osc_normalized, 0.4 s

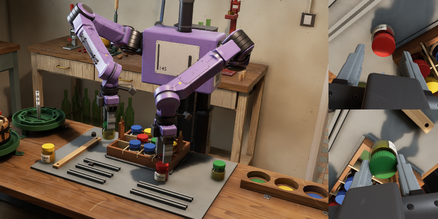R 485 -130 132, 0 0 -100, -71 -71 0, 43. L 586 140 109, -1 0 -100, -74 -68 1, 60. Base. Camera 1813 606 789, -87 -34 -36, -38 92 6

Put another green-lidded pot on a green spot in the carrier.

[0.009, 0.184, 0.002, -0.005, 0.008, -0.141, 0.30, 0.000, -0.002, -0.001, 0.000, 0.000, 0.000, -0.27, 0.000, 0.000, 0.000]
